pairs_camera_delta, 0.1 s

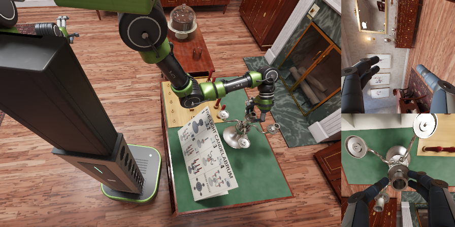R 428 11 906, -2 53 85, -24 -83 51, 39, tips 0 -29 145, 12 28 147, -12 27 146. L -572 -481 976, -12 -73 67, -1 67 74, 80, tips 0 49 146, 12 -48 147, -12 -48 147. Base. Camera 1817, 2 -53 -85

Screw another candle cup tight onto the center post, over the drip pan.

R: position x=+0 y=-1 z=+1 rotation rx=+0.4 ry=-9.6 rz=-15.2 grip=-9 thumb thumb_x=+0 thumb_y=+4 thumb_z=+0 index index_x=+0 index_y=-4 index_z=+0 middle middle_x=+0 middle_y=-4 middle_z=+0 | L: position x=+0 y=+0 z=+0 rotation rx=+0.0 ry=+0.1 rz=-0.1 grip=+1 thumb thumb_x=+0 thumb_y=+0 thumb_z=+0 index index_x=+0 index_y=+0 index_z=+0 middle middle_x=+0 middle_y=+0 middle_z=+0 | base forward=+0 left=+0 turn_left=+0.0
